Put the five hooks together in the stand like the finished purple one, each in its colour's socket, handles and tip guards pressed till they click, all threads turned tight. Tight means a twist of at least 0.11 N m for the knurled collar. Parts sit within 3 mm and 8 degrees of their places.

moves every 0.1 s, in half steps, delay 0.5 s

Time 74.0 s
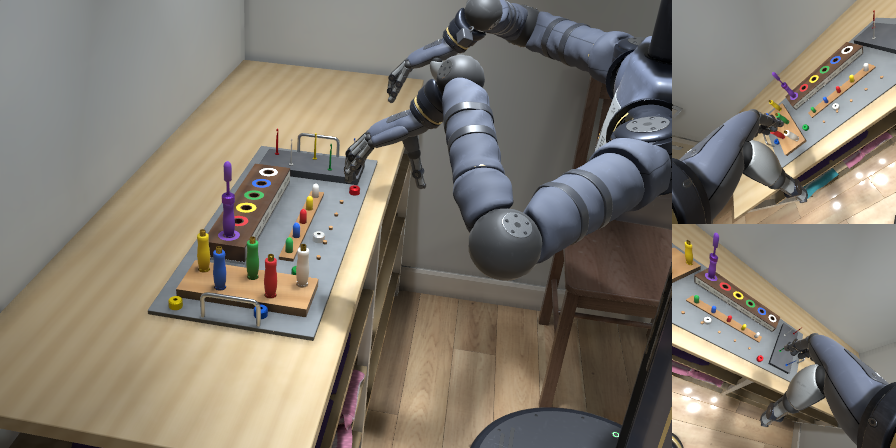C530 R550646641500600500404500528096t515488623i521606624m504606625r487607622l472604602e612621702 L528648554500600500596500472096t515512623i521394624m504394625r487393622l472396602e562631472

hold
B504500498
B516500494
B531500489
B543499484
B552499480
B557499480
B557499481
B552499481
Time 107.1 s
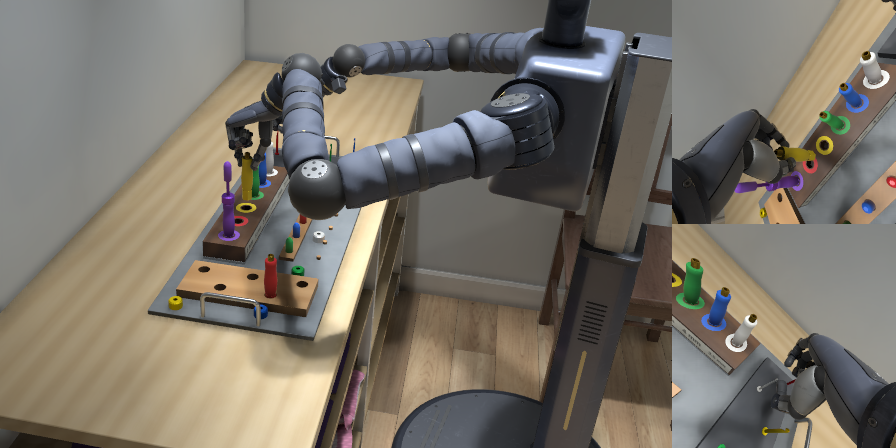C530 R481685676487599500401487499012t517528606i517566608m506544574r490540566l479539559e582643716 L463671608491598481589499454007t515470624i516440625m506455563r490457556l478459551e499642528

L497508500500496497500
L496518501499494496500
L497520502499496496500
L498516501
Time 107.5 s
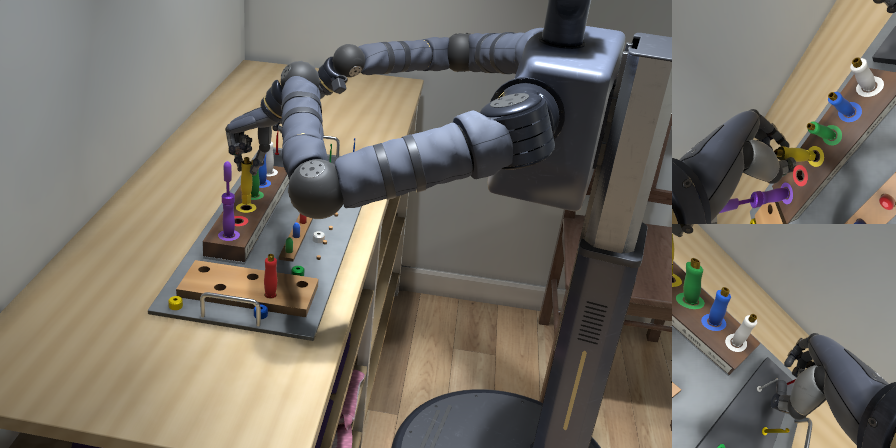C530 R481685676487599500401487499012t517528606i517566608m506544574r490540566l479539559e582643716 L463674611491598481589500454007t515470624i516440625m506455563r490457556l478459551e499644531

L502516499
L502520499
L500522500
L500528500
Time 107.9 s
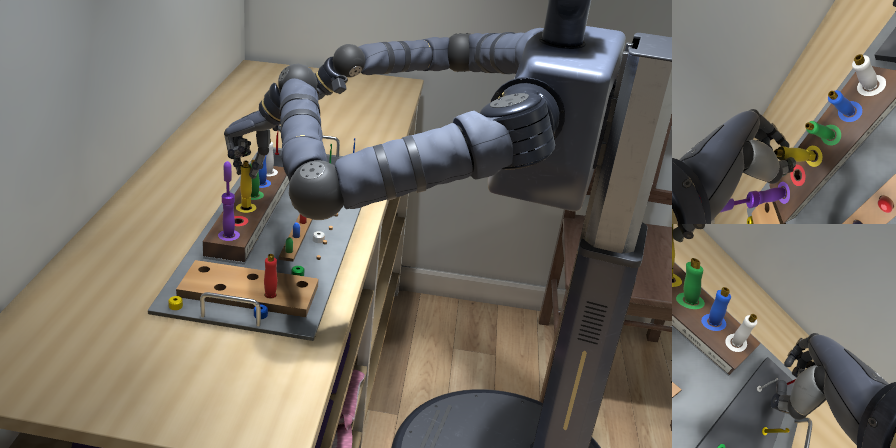C530 R481685676487599500401487499012t517528606i517566608m506544574r490540566l479539559e582643716 L462677612494598481590497457007t515470624i516440625m506455563r490457556l478459551e500645532

L500530500e502506496
L502534499
L499540496
L499546496
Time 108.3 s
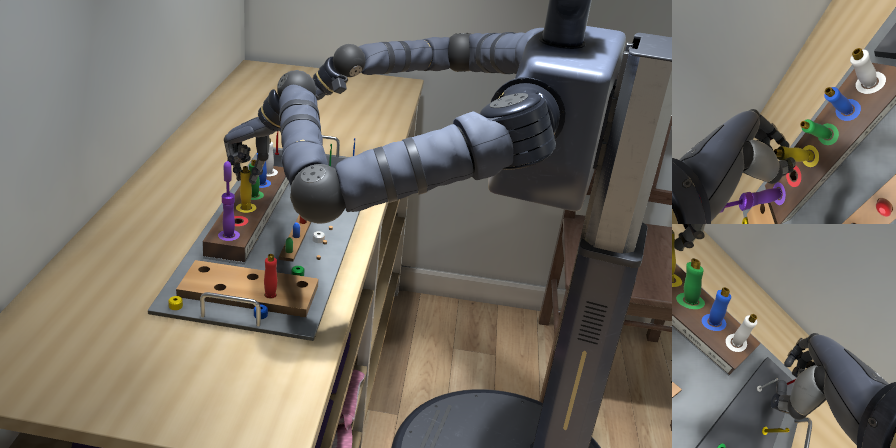C530 R482685676487599500401487499012t517528606i517566608m506544574r490540566l479539559e582643716 L462681612494598481590498457007t514470624i516440625m506455563r490457556l478459551e500647531

L498538497
hold
hold
L498516494t502490498i501510497
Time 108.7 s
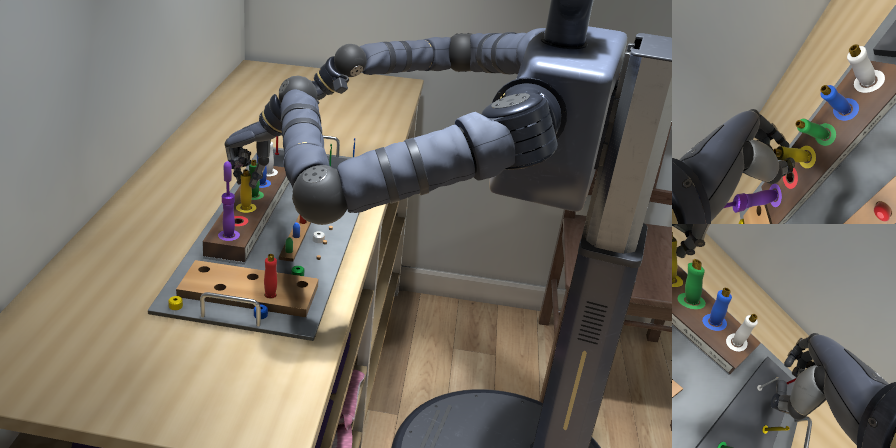C530 R482684676487599500401487499012t517528606i517566608m506544574r490540566l479539559e582643716 L462683612493598482590499457007t513470624i516440625m506455563r490457556l478459551e501647531

L498502494t500501500i500501500
L498474494t500502500i500499500
L501444492t500502500i500498500
L514422482500498500500t500503500i500497500
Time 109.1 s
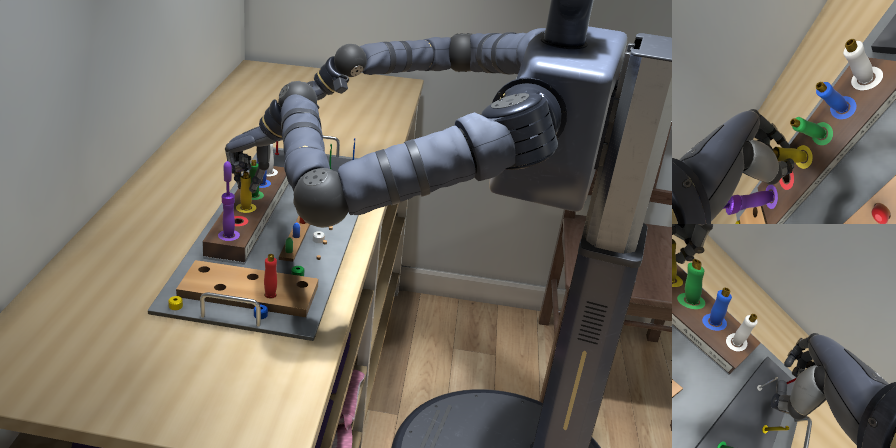C530 R482685676487599500401487499012t517528606i517566608m506544574r490540566l479539559e582643716 L462685612493598482590499457007t512470624i516441625m506455563r490457556l478459551e501648531

L531424468500496500500t501507500i500490500m500500502r500501502l500501502
L542444445500496503500t502507500i500488500m500499504r500504503l500501504e503474453
L546464427500496503500i499491500m500500505r500501505l500501503e511480433
L548484416500496500500m500500506r500501503l501501505
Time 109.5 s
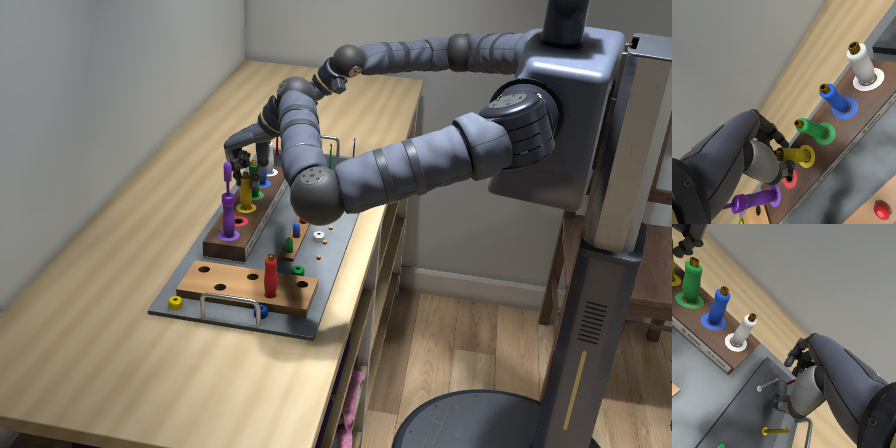C530 R481685676488599500401488499012t517528606i517566608m506544574r490540566l479539559e582643716 L462679611494598481590497457011t512473624i516439625m506455563r490457556l478459551e500646531

L545496411499496498500t501501500m500501505r500500506l501501504
L537504407499496498500m500501505l501501504
L530510405500494500500m500501504r500500504
L523516405500494500500r500500502
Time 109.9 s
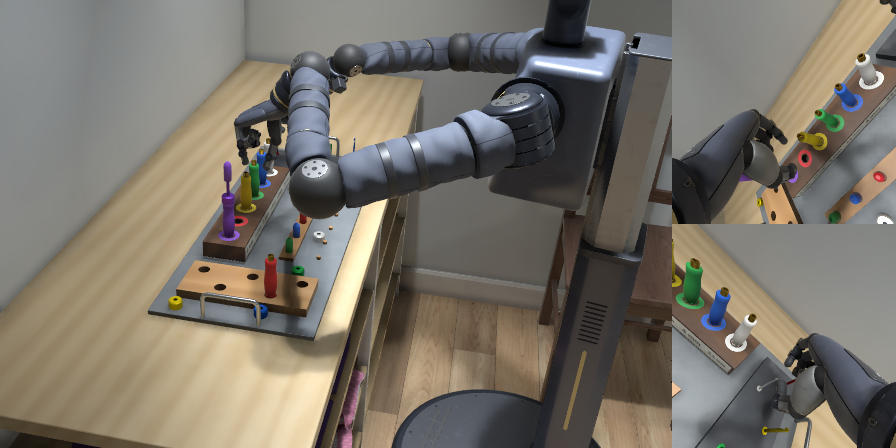C530 R481685676487599500401487499012t517528606i517566608m506544574r490540566l479539559e582643716 L470666600493598481592499460024t514480624i515427625m506455567r490460559l478460554e500640521

L517520404500496500500
L509522403498496501500
L504522403
L498522405500498500500
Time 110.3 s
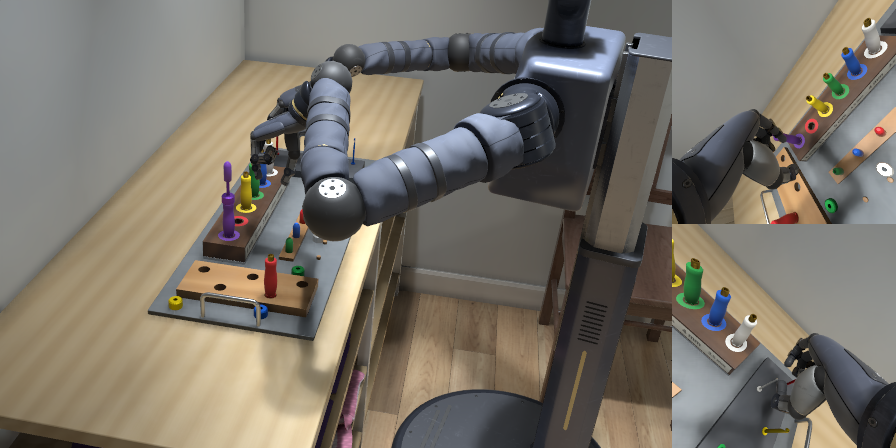C530 R481685676487599500401487499012t517528606i517566608m506544574r490540566l479539559e582643716 L479666580493598481593499463024t515480624i515426625m506456573r490460565l479461559e509639502

L496524409
L496524426
L497522448
L499512474
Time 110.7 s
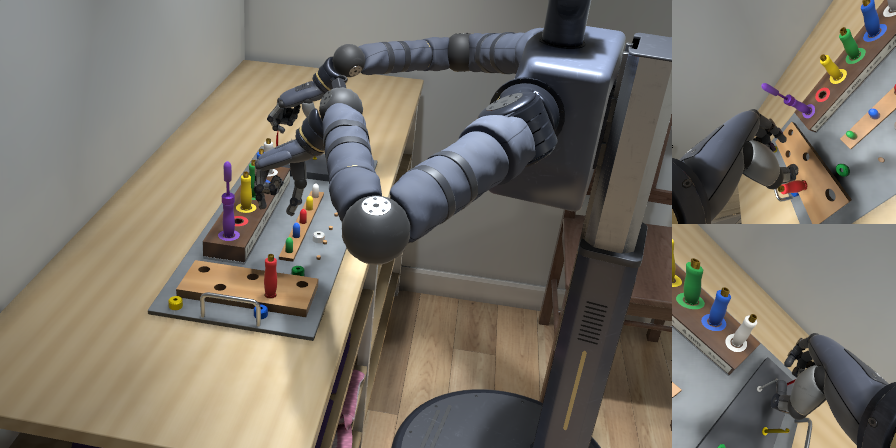C530 R481685676487599500401487499012t517528606i517566608m506544574r490540566l479539559e582643716 L481671559493598480594500466024t515480624i515426625m506456574r490460566l479461559e525633481

L498504494
hold
L500500500
L500504500t500496500i500504500
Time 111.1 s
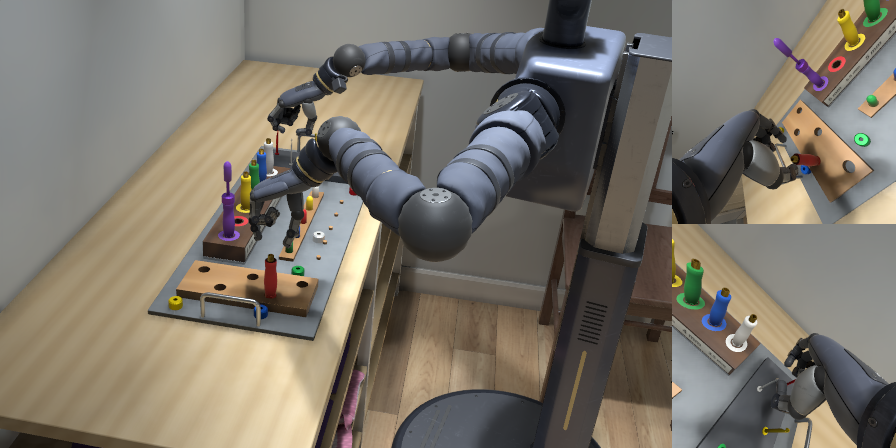C530 R481685676487599500401487499012t517528606i517566608m506544574r490540566l479539559e582643716 L480676542493598481594500466024t515480624i515426625m506456574r490460566l479461559e540622470

L501522502i500505500
L501542502t500496500i500505500
L500544500t500496500i500505500
L500536500i500505500
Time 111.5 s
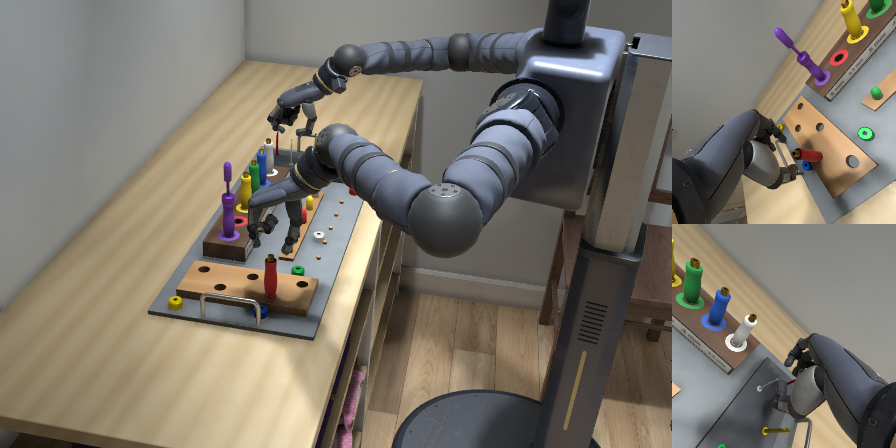C530 R481685676487599500401487499012t517528606i517566608m506544574r490540566l479539559e582643716 L480677542493598480594500466024t515480624i515426625m506456574r490460566l479461559e541621469

L501524502t500497500i500505500
L501512502t500497500i500505500
Lt500496500i500505500
Li501506500
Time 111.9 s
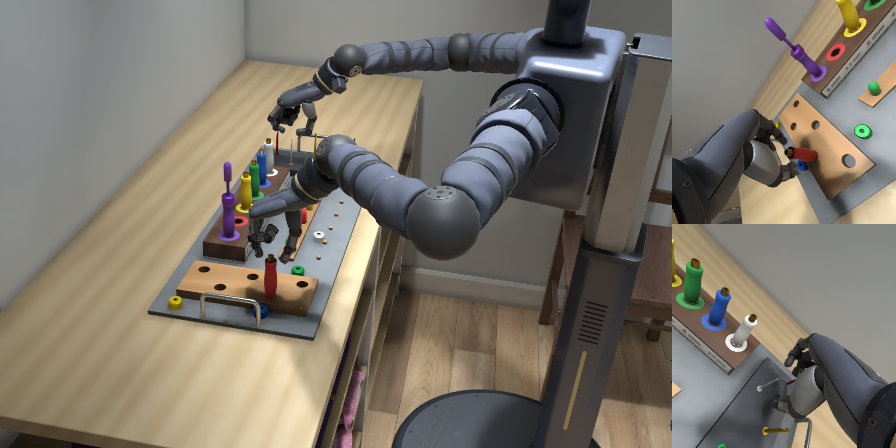C530 R481685676487599500401487499012t517528606i517566608m506544574r490540566l479539559e582643716 L480684542493598480594500466017t515476624i515432625m507456574r490460566l479461559e540623470

Lt500496500i500504500
Lt500496499i501505498
L500500500t501488497i502512496m500500497r500500498l500499498
Lt502482494i504519493r500500497l501500497
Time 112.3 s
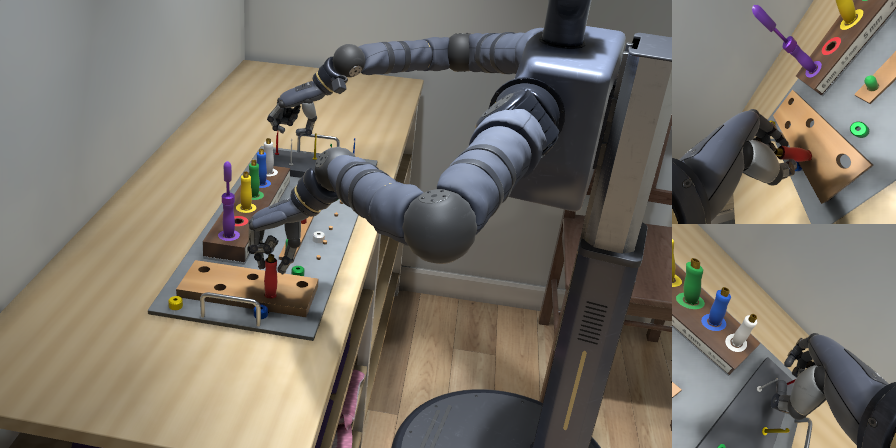C530 R481685676487599500401487499012t517528606i517566608m506544574r490540566l479539559e582643716 L480687542493598481594500466010t515472624i515437626m507456574r490460566l479461559e539624470

Lt502481494i503519493m500500497l501500497
L500494500t502480493i503520492m500500497r500500497l501500498
L500470500t502483495i502517494m500500497r500500497l500500498
L501444504t501489497i501511496m500500497l500500498
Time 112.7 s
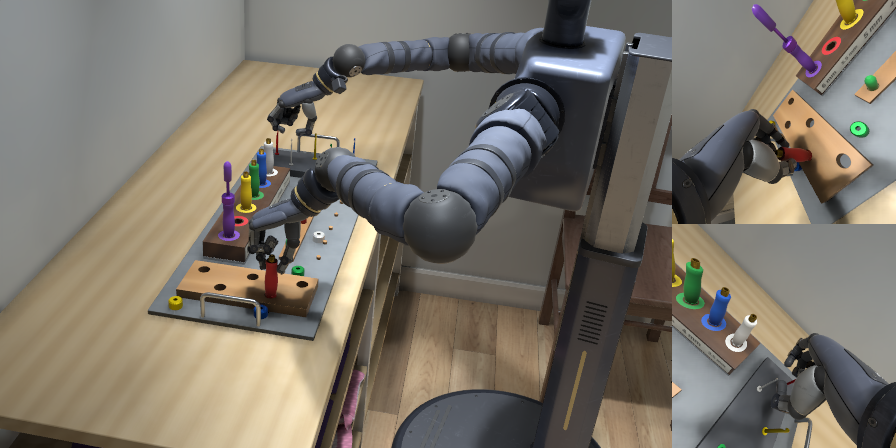C530 R481685676487599500401487499012t517528606i517566608m506544574r490540566l479539559e582643716 L480687542493598480594500466008t515471624i516440625m507456573r490460565l479461558e539624470

L498436528t501491498i500509497m500500497r500500497l500500498
L495440555m500500497l500499498
L494448578m500500497r500499497l500499498e426546551
L495458592m500500497l500499498e410550574
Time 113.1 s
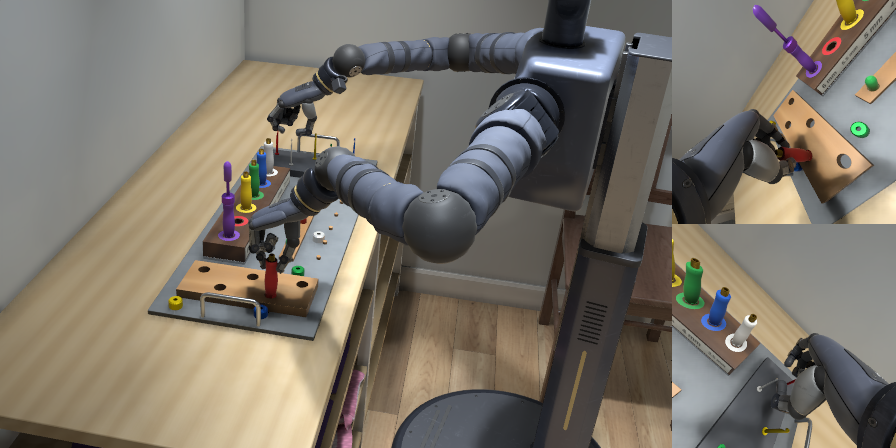C530 R481685676487599500401487499012t517528606i517566608m506544574r490540566l479539559e582643716 L480683542493598480594500466007t515470624i517440626m507456569r490460561l479461555e540623470

L498464600e407542589
L501468600m500499498r499499499l500499499e414538599
L495472600e423530605
L485480599e433520605
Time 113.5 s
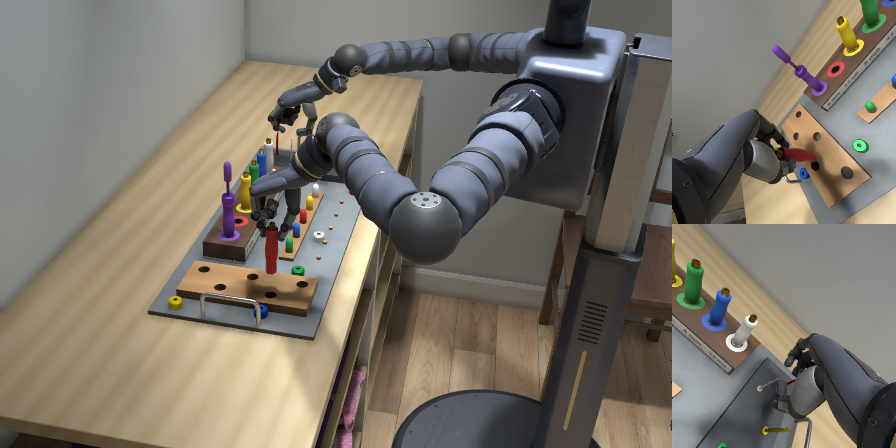C530 R481685676487599500401487499012t517528606i517566608m506544574r490540566l479539559e582643716 L479672552493598481594500466008t515471624i516440625m507456566r490460558l479460553e530629476

L467492595r500498499
L450504585
L436524568t502489497
L429540549t502487496i502512496
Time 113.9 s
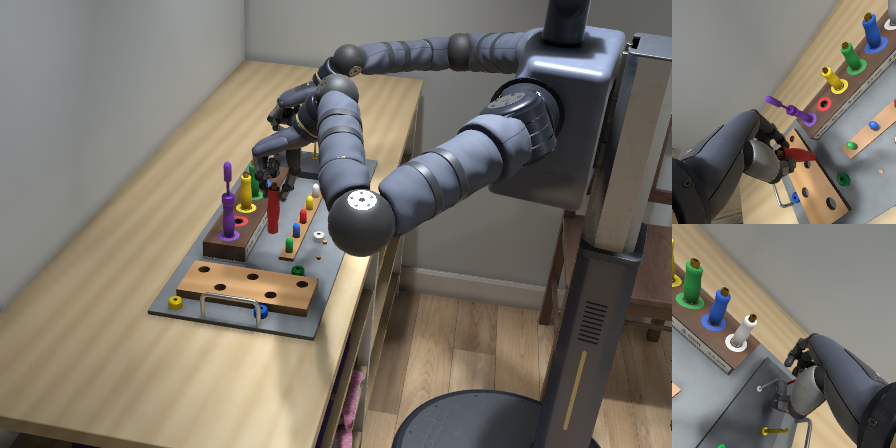C530 R481685676487599500401487499012t517528606i517566608m506544574r490540566l479539559e582643716 L479665574493598481594500466008t515471624i516440625m507455563r490459557l478459551e511638497

L443548526t502485496i502514496
L463546510t502484495i503516494
L481528501t502482494i503518493
L494508499t502484495i503516494
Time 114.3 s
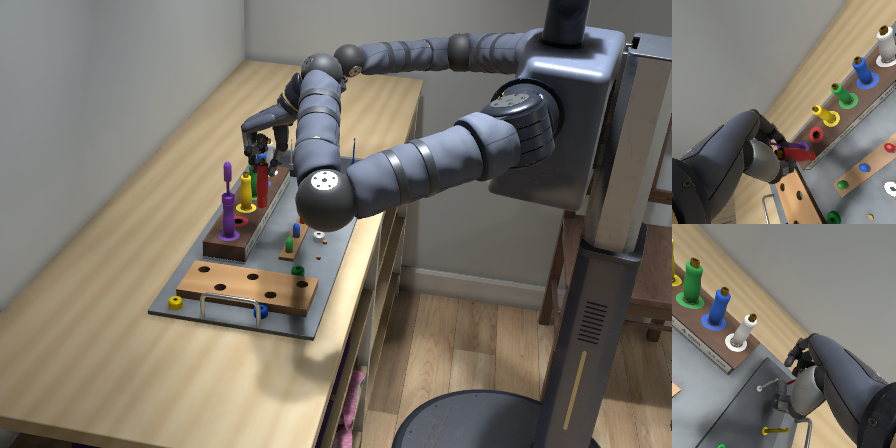C530 R481685676487599500401487499012t517528606i517566608m506544574r490540566l479539559e582643716 L468665593494598480594499466008t515471624i516440625m507455563r490457556l478459551e502640517

Lt501486496i502513495
Lt501491498i501509498l500499499
L500502500i501509497
L498510501499494498500
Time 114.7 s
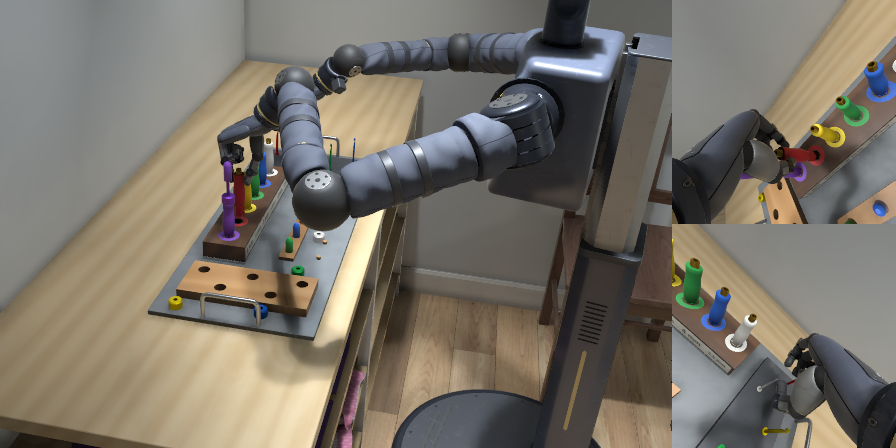C530 R481685676487599500401487499012t517528606i517566608m506544574r490540566l479539559e582643716 L459674597493598480594499466008t515470624i516440625m507455563r490457556l478459551e502644521

L498516501499490498500
L498518501499494498500
L500518500
L500518500e502500499
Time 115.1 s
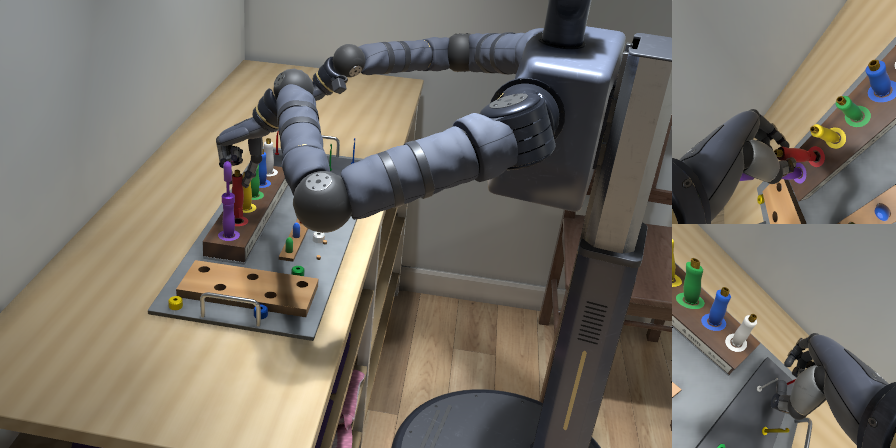C530 R481685676487599500401487499012t517528606i517566608m506544574r490540566l479539559e582643716 L459674597493598480594500466008t515470624i515440626m507455563r490457556l478458551e502644520

L500520500
L502522499t501489497
L502530499t502487496i502512496
L499532498t502485496i502514496
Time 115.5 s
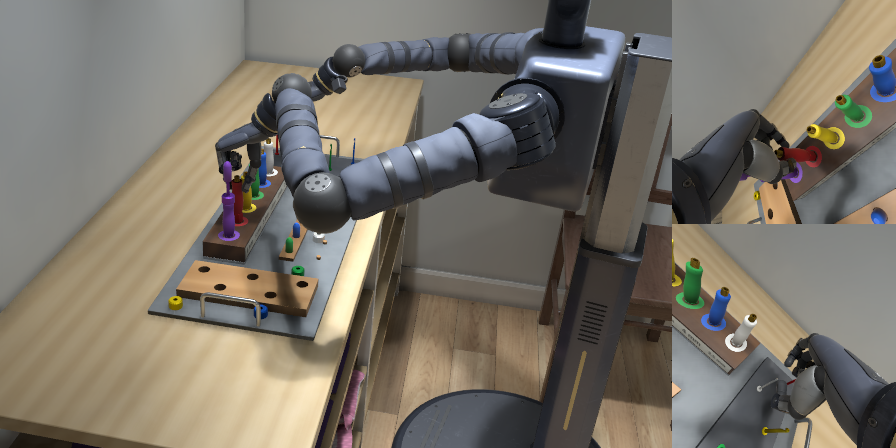C530 R481685676487599500401487499012t517528606i517566608m506544574r490540566l479539559e582643716 L459678597495598479595498470008t515471624i516440625m507455563r490457556l478458550e502646522

L502532499t503484495i503515495
L500536497t503482495i503517494
L500538497t503480494i503519493
Lt502481494i503520492
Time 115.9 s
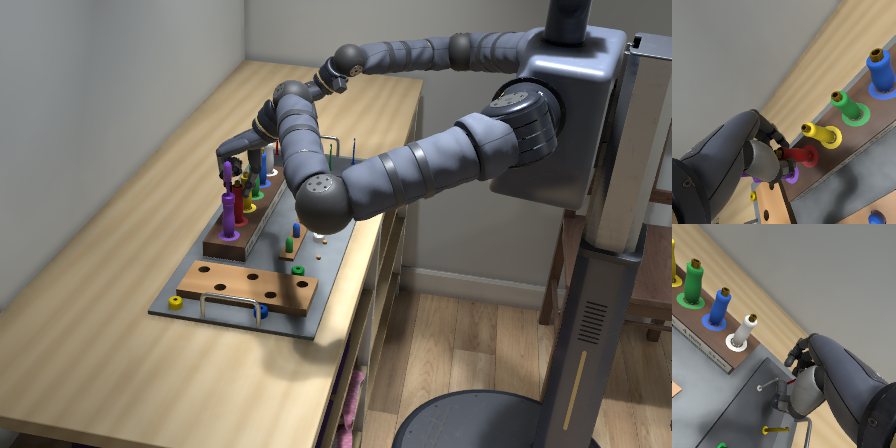C530 R482685676487599500401487499012t517528606i517566608m506544574r490540566l479539559e582643716 L459682597494598480596499470008t515470624i516440625m507455563r490457556l478458550e502646522

hold
L498526494
hold
L500524493t502485496i503514495
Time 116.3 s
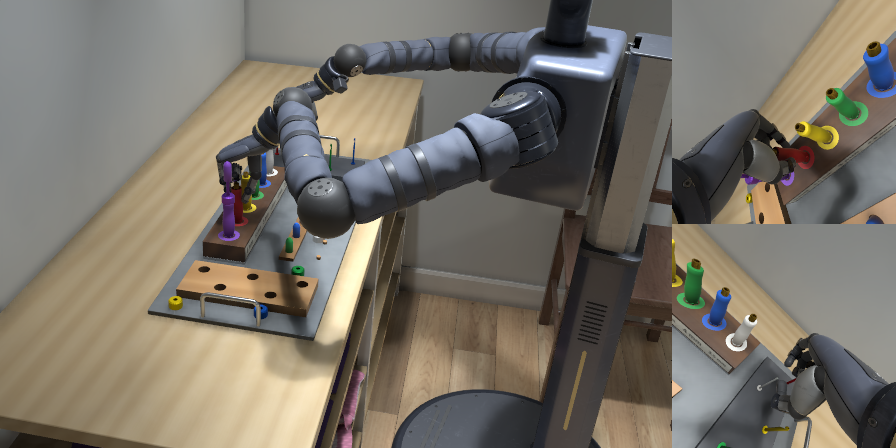C530 R482684676487599500401487499012t517528606i517566608m506544574r490540566l479539559e582643716 L459684598494598480595500470007t515470624i516441625m507454562r490457556l478458550e503648522

L500516493t501495499i501505499
L498502494t500501500i500499500m500500501
L498474494t500502500i499498500m500500501
L503442493t500503500i499497500m500500499
L522422489500498500500t499504500i499497500m500500499
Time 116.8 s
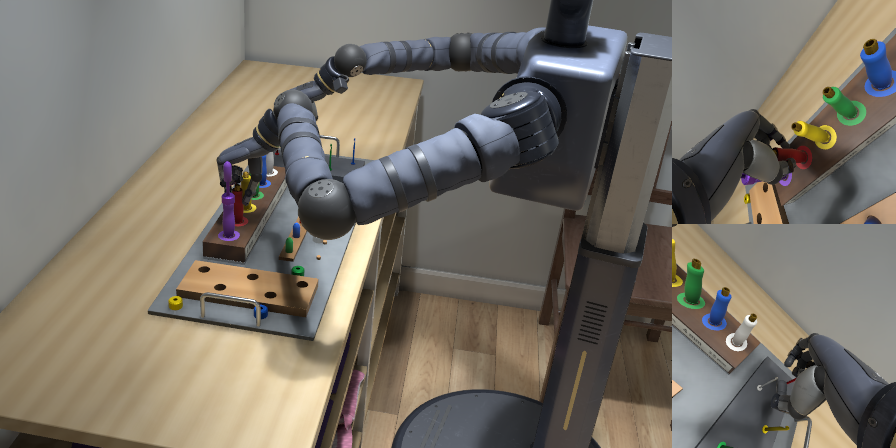C530 R482685676487599500401487499012t517528606i517566608m506544574r490540566l479539559e582643716 L459685598494598480595500470007t515470624i516441625m507455562r490457556l478458550e503648522

L544424483498498501500t500507500i500491500m500500503r500502504l500502503e493468490
L555446460496498501500t500504500i500491499m500500505r500501503l501503504e501472467
L558474436494498502500i500494500m500502509r500502507l500502504
L549502418494498502500m499502508r500501504l501502504
